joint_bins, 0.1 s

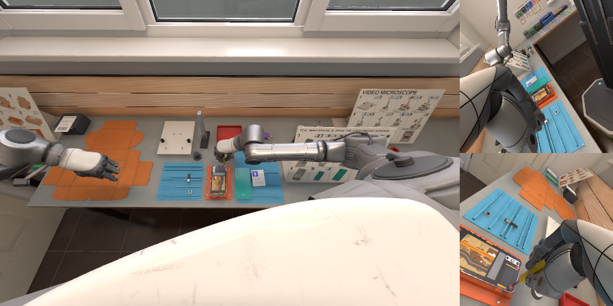R joints 24 46 -65 113 34 -39 6, 487 -110 113, 8 3 -100, 43 90 6, 4, tips 17 38 133, 26 59 135, 8 58 135, -11 38 70. L joints 53 78 -88 96 -38 57 67, 451 300 273, -6 -16 -98, 31 94 -17, 0, tips 23 -48 87, 19 -52 135, 6 -47 80, -11 -44 71. Torso joints 909. Base. Head -18 60. Camera 117 -19 828, 47 -16 -87, -31 -95 0

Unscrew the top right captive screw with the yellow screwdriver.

150 132 108 124 166 138 90 0 128 128 128 128 128 128 128 128 128 128 128 128 128 128 128 128 128 128 128 0 128 128 128 128 128 128 128 128 128 128 128 128 128 128 128 128 128 128
